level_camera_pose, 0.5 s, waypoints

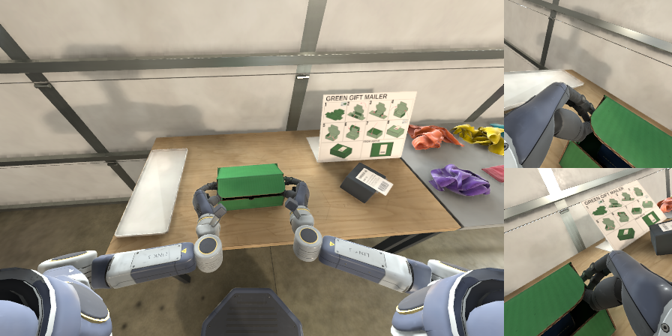R 111 519 378, -52 44 73, 74 -20 64, 2, tips 18 38 123, 26 60 128, 4 51 124, -10 43 56, -22 41 51. L -121 517 356, 37 44 82, 85 21 -49, 3, tips 17 -38 124, 24 -59 127, 6 -54 126, -10 -43 56, -22 -42 51. Base. Head 0 49. Camera 1401, 0 75 66, 100 0 0
R528630344448544573574480564002t500500500i500500500m500500500r500500500l500500500 L470629339537544582585521451003t500500500i500500500m500500500r500500500l500500500 B500500500 E500500

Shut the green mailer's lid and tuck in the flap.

R527631344446546571572481567000t501498501i501501500m500500499r500499500 L470630339539546580583519448000t501485495i498514496m500505498r500501500l501501501
